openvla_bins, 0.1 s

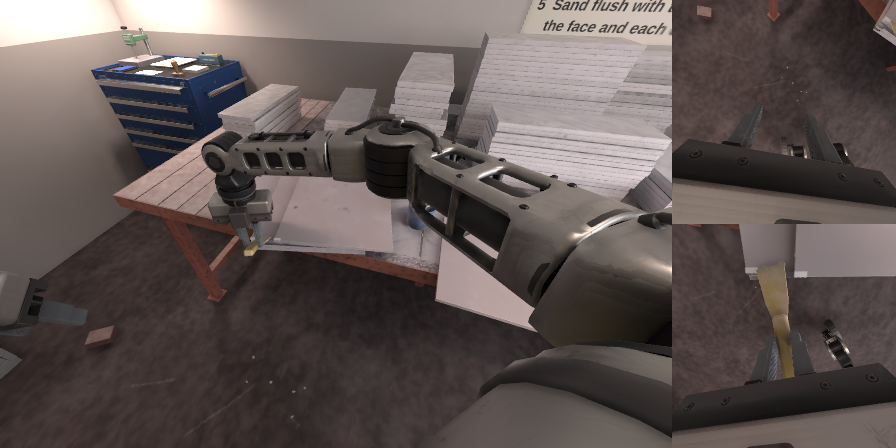R -185 39 572, 0 76 65, 100 -7 7, 19. L -378 128 336, -7 46 89, 98 -14 16, 55. Base. Head -27 43. Camera 1323, 0 -73 -68

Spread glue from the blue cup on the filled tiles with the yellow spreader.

123 128 128 128 128 128 0 128 128 128 128 128 128 128 128 128 128 128 128
